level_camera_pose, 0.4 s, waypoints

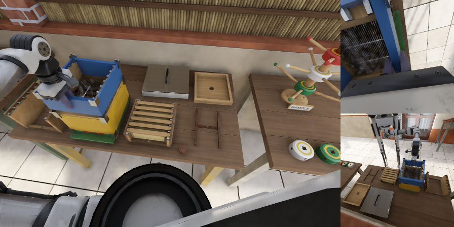R -382 453 372, -4 100 -4, -13 -4 -99, 16. Base. Head -15 54. Camera 709, 0 81 58, 100 0 0
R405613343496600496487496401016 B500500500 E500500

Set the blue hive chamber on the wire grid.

R405615343496600501488500401000
